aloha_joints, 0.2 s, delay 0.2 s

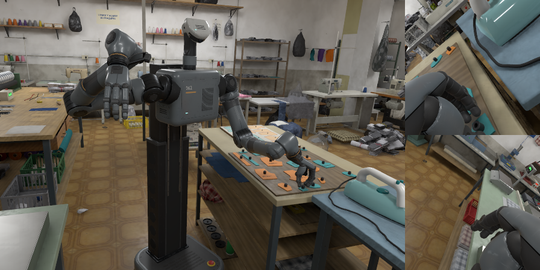R joints -37 69 73 139 77 -102 49, 331 -490 399, 0 0 -100, 82 -57 0, 96, tips 17 -13 122, 29 106 123, 6 107 125, -18 107 121. L joints 19 10 -23 90 -20 -103 87, 568 236 37, -1 -1 -100, -39 -92 1, 22, tips 17 -27 123, 25 -65 125, 6 -66 125, -13 -40 67. Torso joints 711. Base. Camera 1131 -904 583, -70 65 -28, 67 74 4
[0.327, 0.177, -0.396, 1.570, -0.354, -1.800, 1.513, 0.23, 0.017, -0.027, 0.123, 0.025, -0.065, 0.125, 0.006, -0.066, 0.125, -0.013, -0.040, 0.067, -0.650, 1.205, 1.275, 2.423, 1.336, -1.789, 0.856, 1.00, 0.017, -0.013, 0.122, 0.029, 0.106, 0.123, 0.006, 0.107, 0.125, -0.018, 0.107, 0.121, 0.711, 0.000, 0.000, 0.000]

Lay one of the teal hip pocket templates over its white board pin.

[0.323, 0.175, -0.399, 1.556, -0.356, -1.785, 1.521, 0.11, 0.017, -0.032, 0.123, 0.024, -0.057, 0.125, 0.006, -0.058, 0.125, -0.013, -0.040, 0.066, -0.650, 1.205, 1.274, 2.423, 1.336, -1.788, 0.856, 1.00, 0.017, -0.013, 0.122, 0.029, 0.106, 0.124, 0.006, 0.107, 0.125, -0.018, 0.107, 0.121, 0.711, 0.000, 0.000, 0.000]
